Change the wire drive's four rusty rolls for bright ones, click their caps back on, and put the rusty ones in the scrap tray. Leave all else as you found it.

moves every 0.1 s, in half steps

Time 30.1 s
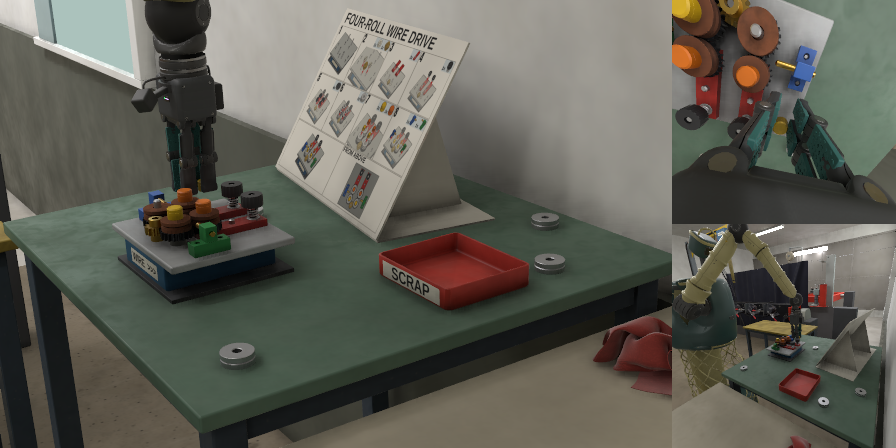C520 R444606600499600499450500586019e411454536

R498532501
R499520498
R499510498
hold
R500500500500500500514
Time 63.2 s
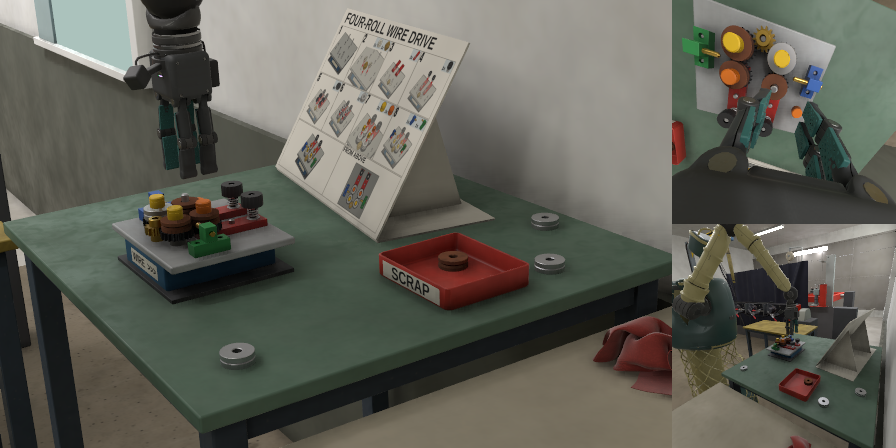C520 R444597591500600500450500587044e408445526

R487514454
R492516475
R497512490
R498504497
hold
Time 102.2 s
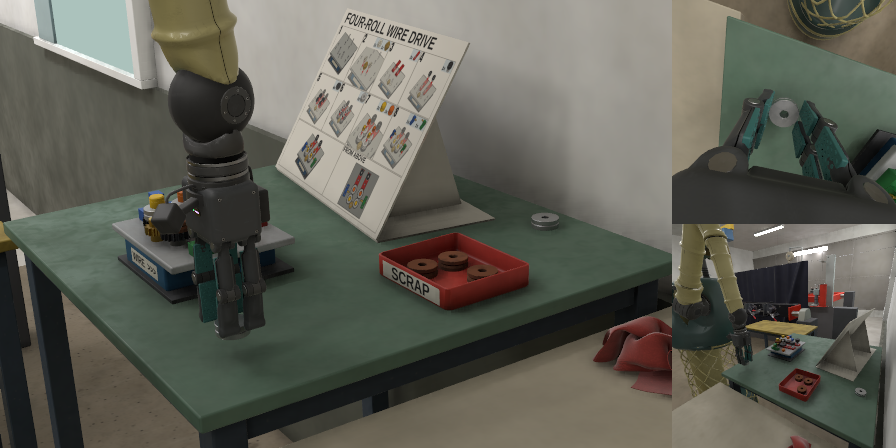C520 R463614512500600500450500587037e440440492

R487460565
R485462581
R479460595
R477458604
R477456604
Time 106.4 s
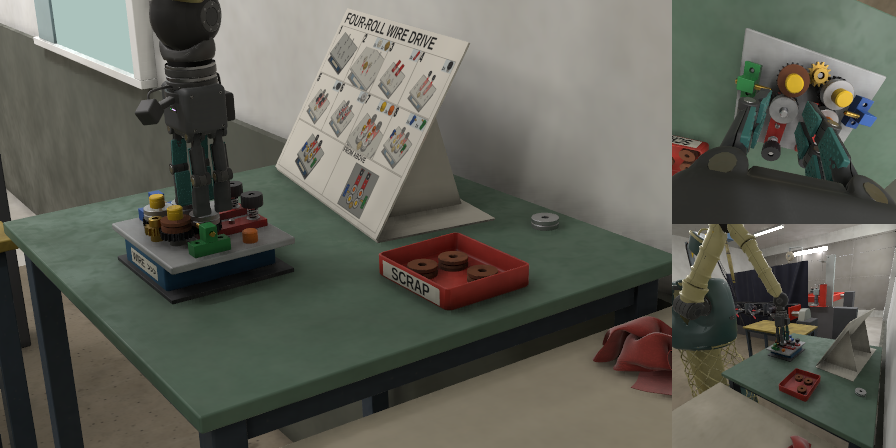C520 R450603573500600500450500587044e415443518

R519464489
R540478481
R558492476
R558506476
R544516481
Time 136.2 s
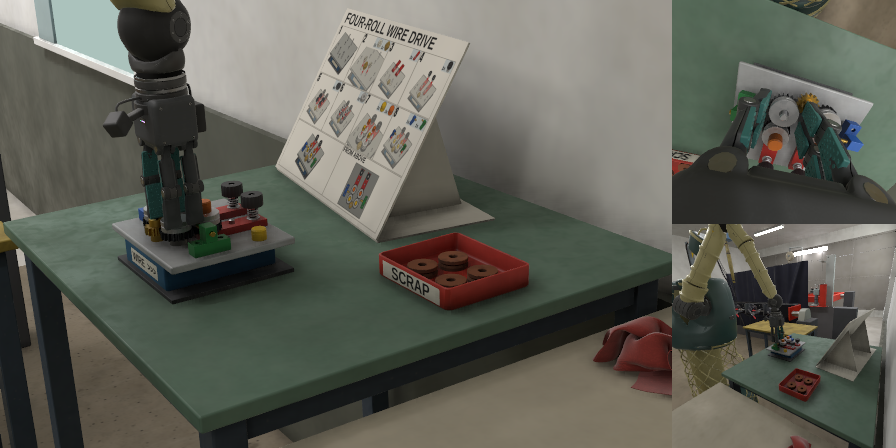C520 R442605567500600500450500587044e411442519

hold
hold
R498486501
R500468500500500500489
R509456499
R521454500
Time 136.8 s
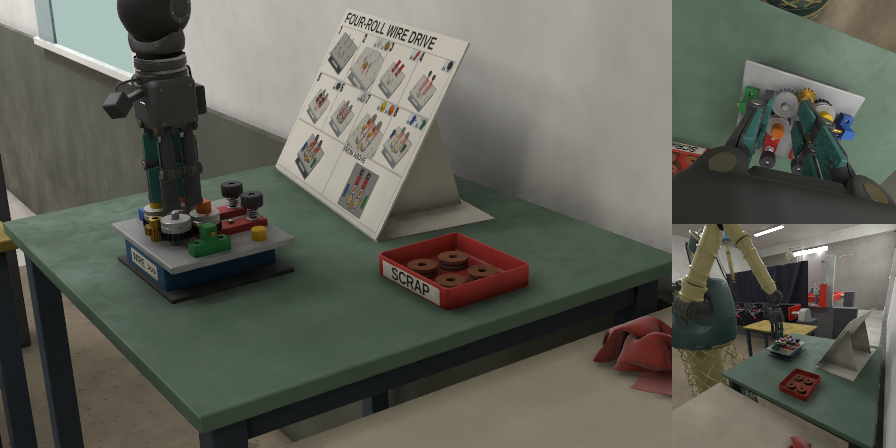C520 R442600567500600500450500587033e409439515

R544464500
R566480498
R584492502500502500500
R591502500
R574516501
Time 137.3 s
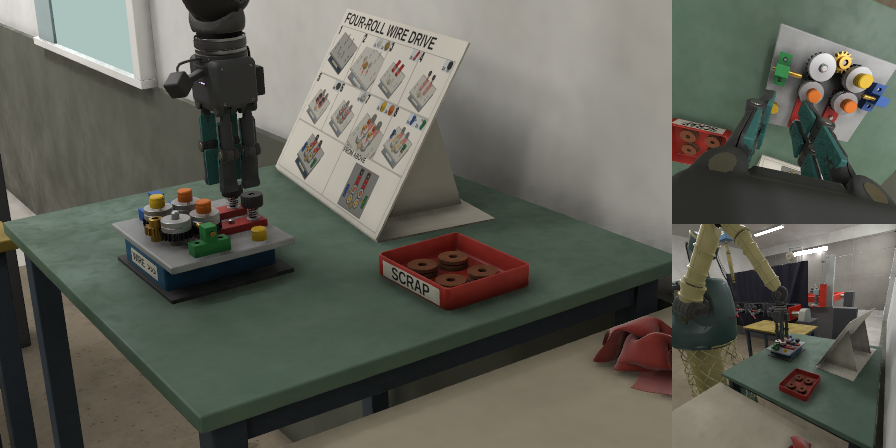C520 R463595568500600500451500587033e419439511

R551528500
R523540500
R507550500
R500546500
R497534499
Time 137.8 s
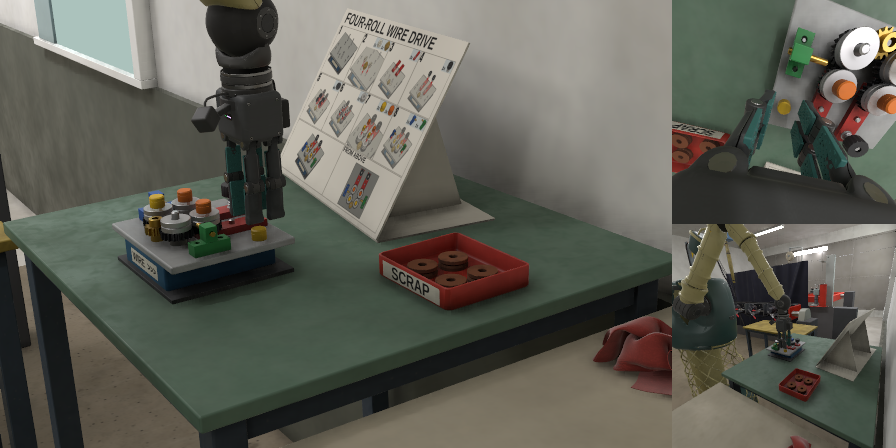C520 R468606568500600500451500587033e428446517

R497516499
hold
R500500500
hold
hold
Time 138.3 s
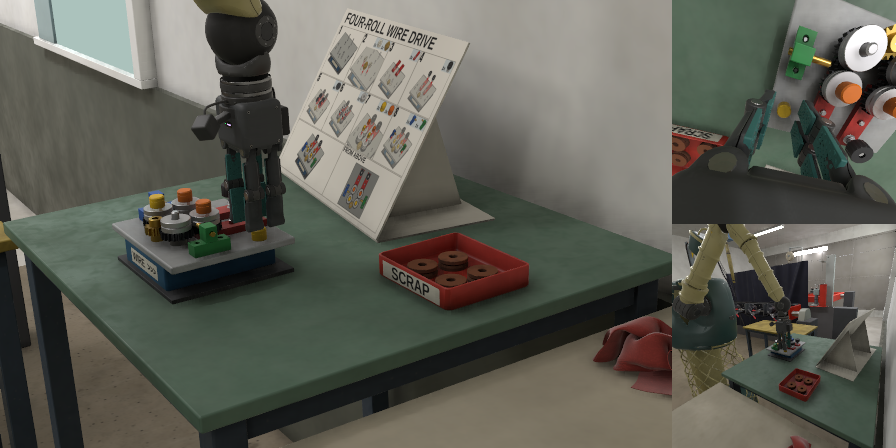C520 R468608568500600500451500587033e428447518

hold
R498506501
R498514501
R501520502
R501518502
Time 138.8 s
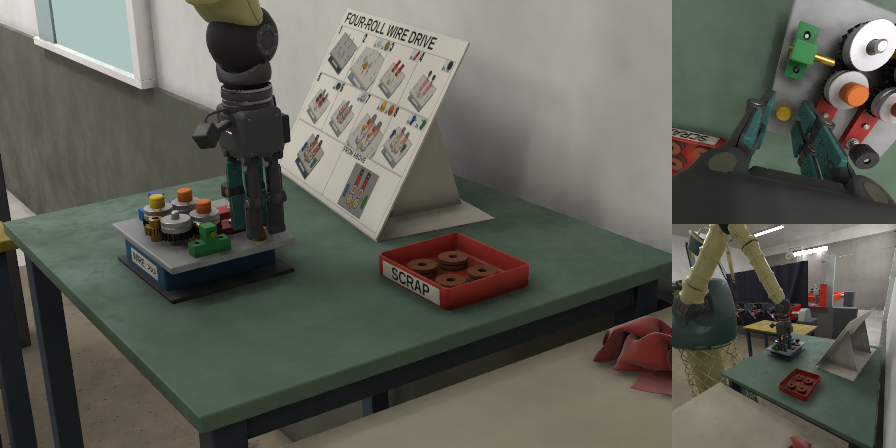C520 R468610568500600500451500587033e429449520

R500514500
R499508498
hold
R498500501
R498500501500500500481
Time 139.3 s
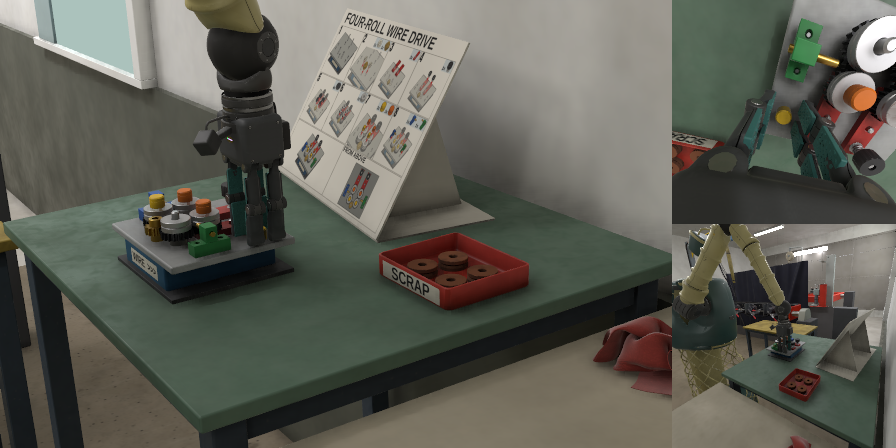C520 R468612568500600500451500587033e430450521

hold
hold
hold
hold
hold
R500482500
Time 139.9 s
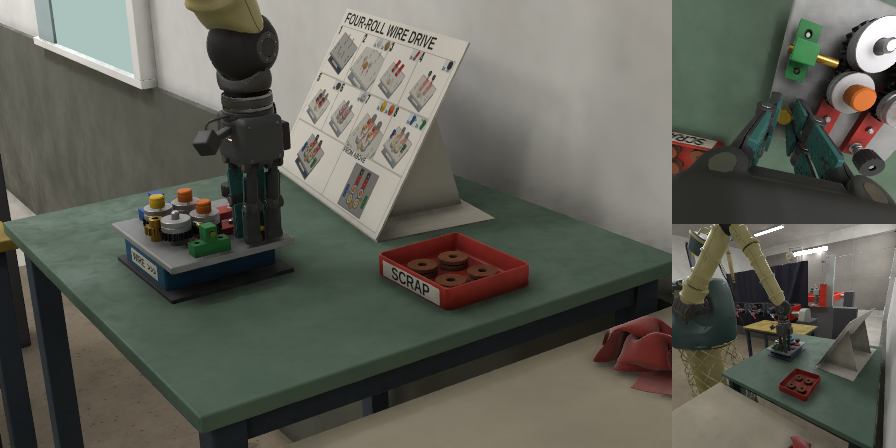C520 R468612568500600500451500587017e430450521

R497462499
R483448498
R465444500
R440446500
R417452500
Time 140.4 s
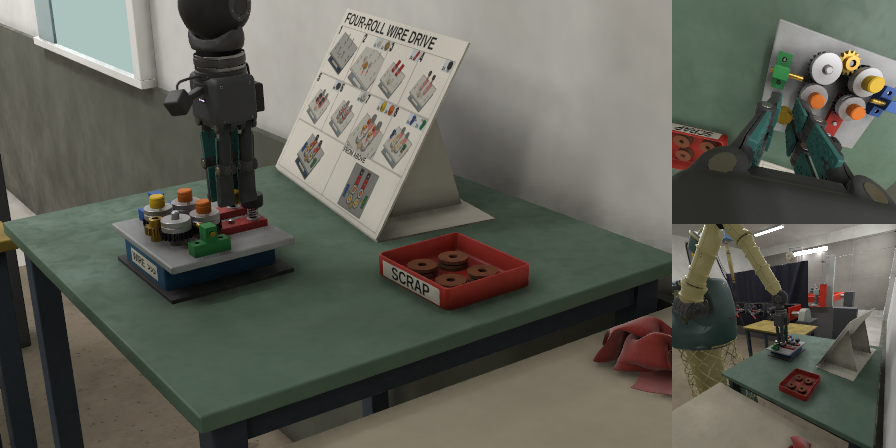C520 R458598568501600500451500587017e420442514

R411460499
R417472500
R440496500
R465518500
R484532500
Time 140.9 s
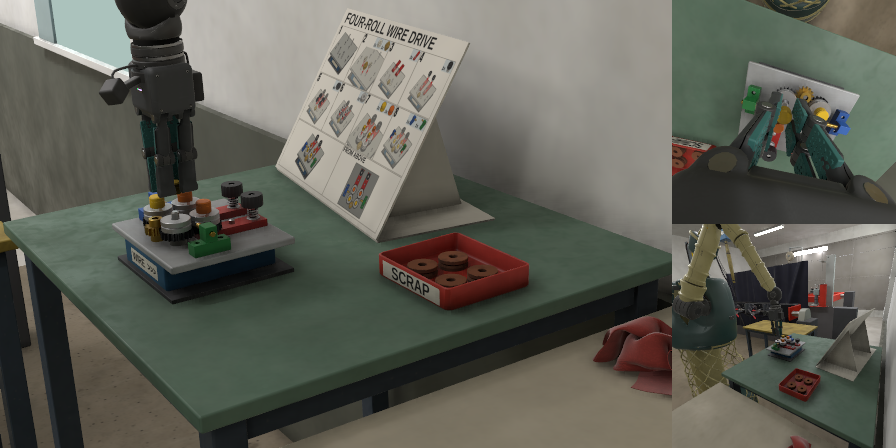C520 R442596567500600500451500587017e406437513

R496534500
R498520501
hold
hold
hold
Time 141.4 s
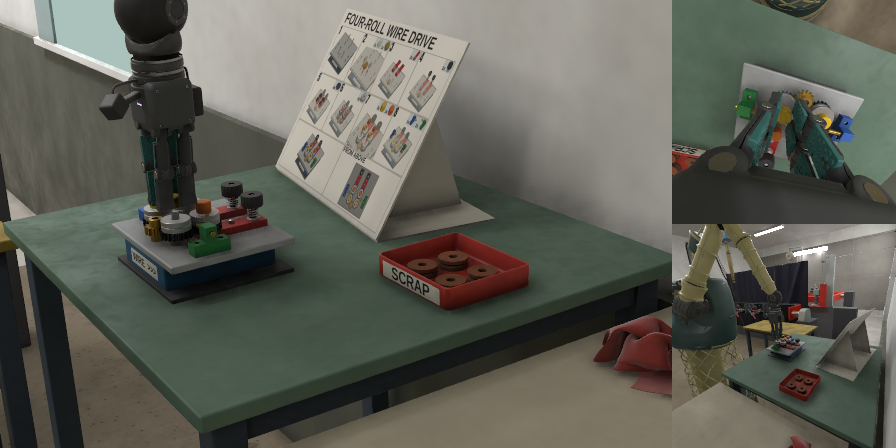C520 R441600567500600500451500587017e408439516

R500502500
R502506499
R502508499
R500510500
R500510500
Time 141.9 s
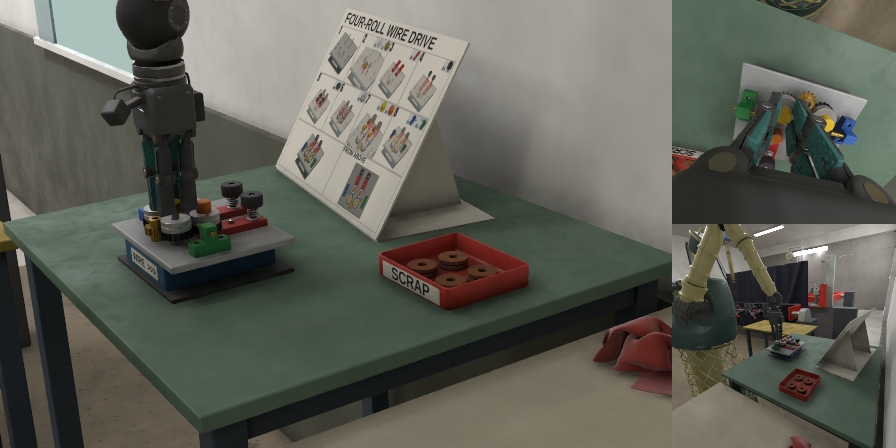C520 R442602567500600500451500587017e409440517

R500510500
R500512500
R500512500
R500510500
R500512500
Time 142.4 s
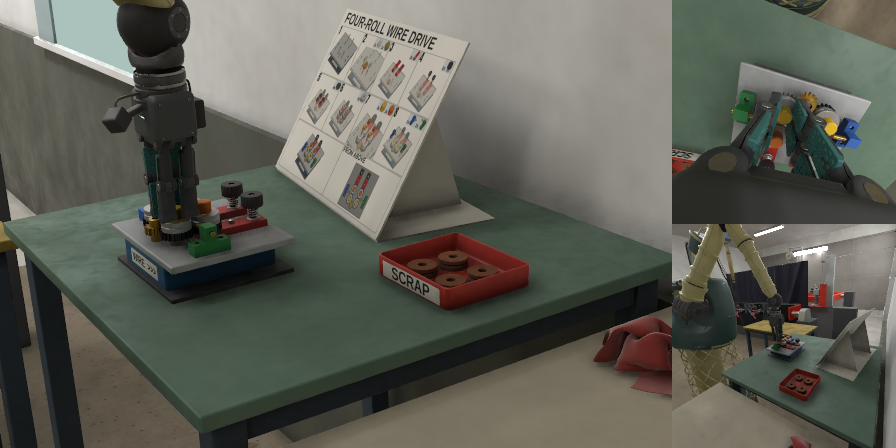C520 R442604567500600500451500587017e410441518

hold
hold
R500504500
R499498498
hold
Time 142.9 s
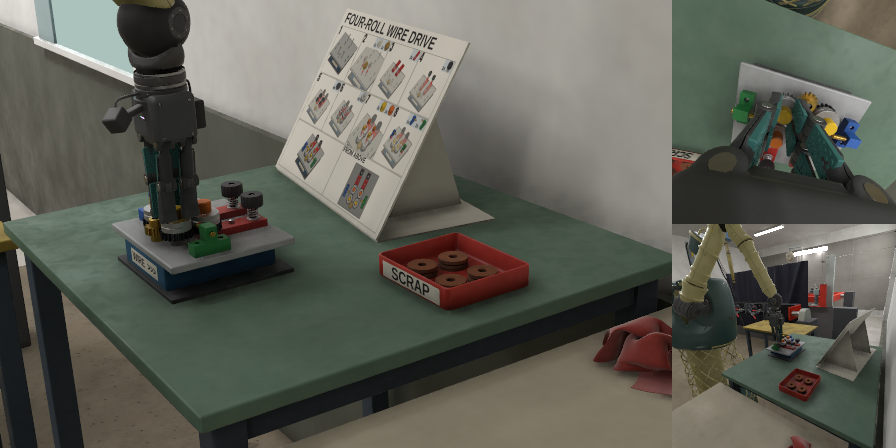C520 R442604567500600500451500587017e410441518

hold
R500500500
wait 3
R500500500500500500516
hold
hold
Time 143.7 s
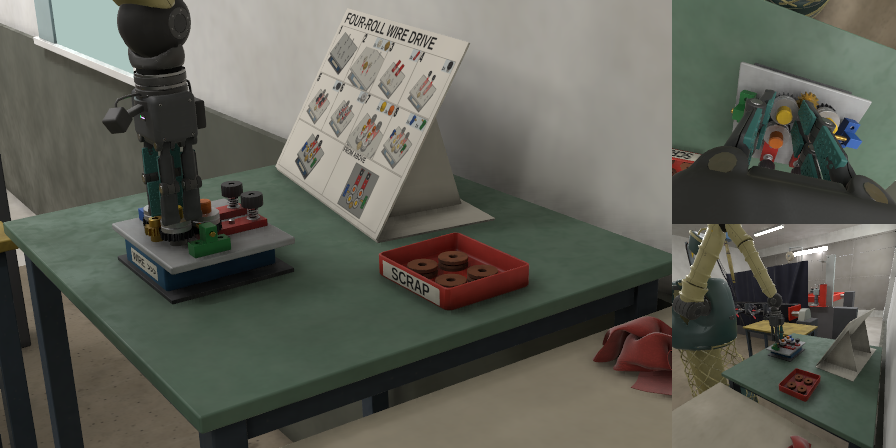C520 R442604567500600500451500587033e410441518

hold
R497492499
R497476499
R498460501500500500537
R498446501
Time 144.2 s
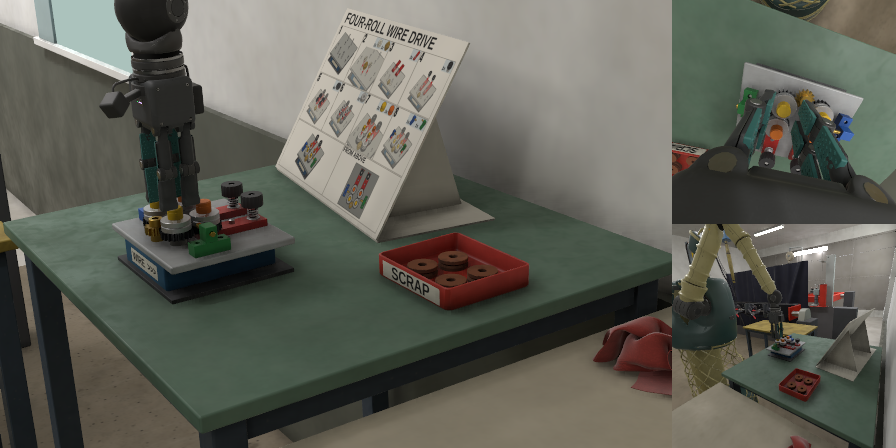C520 R442598567500600500451500587039e408438515

R491438501
R476432502
R461432504
R453434507
R457444506
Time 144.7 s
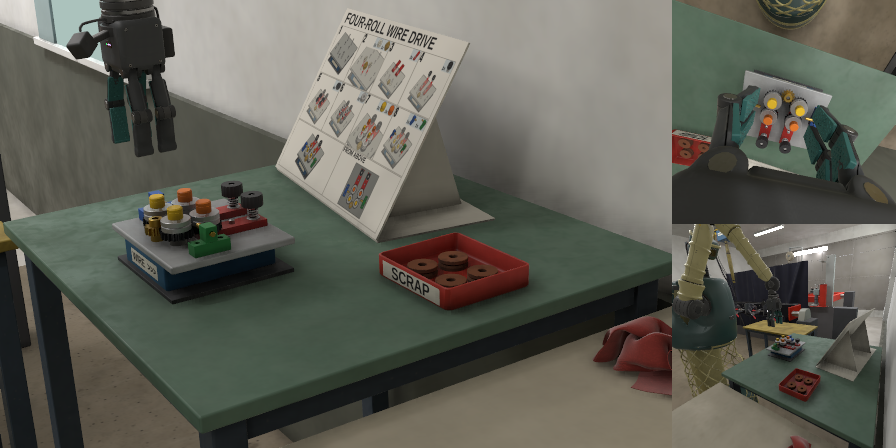C520 R433580568501600500451500587070e395430503

R466464506
R479484503
R489496502
hold
hold
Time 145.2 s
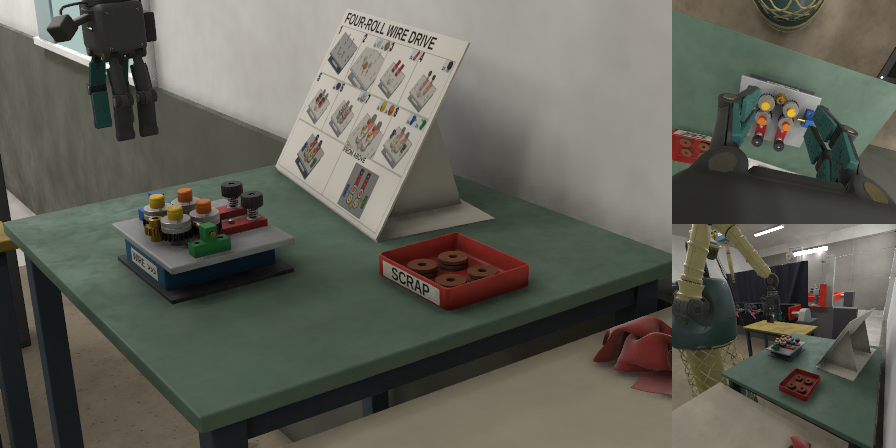C520 R429577569500600500451500587070e389428500

hold
hold
hold
hold
hold
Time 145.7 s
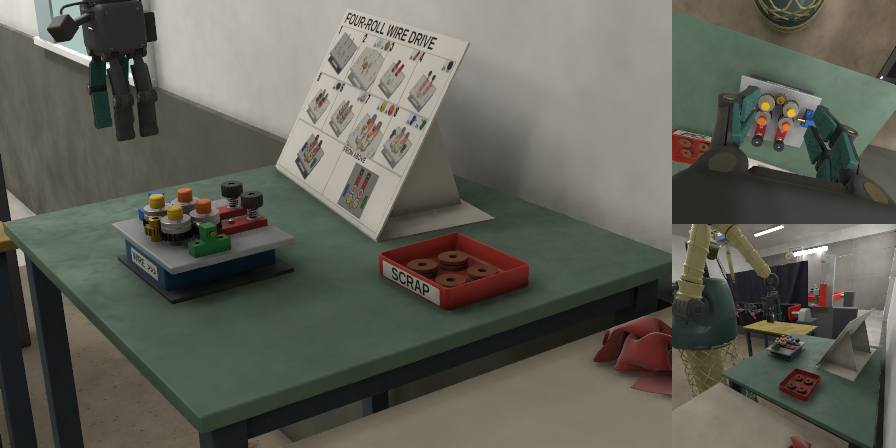C520 R429577569500600500451500587070e390428500

hold
hold
hold
hold
hold
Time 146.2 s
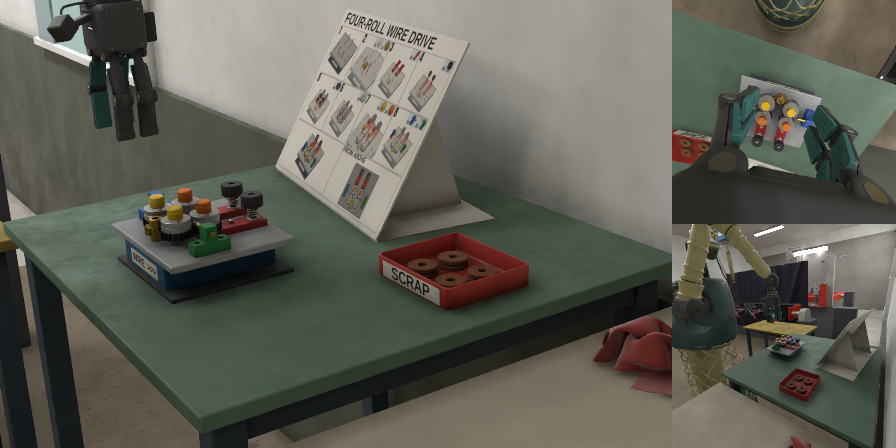C520 R429577569500600500451500587070e390428500

done
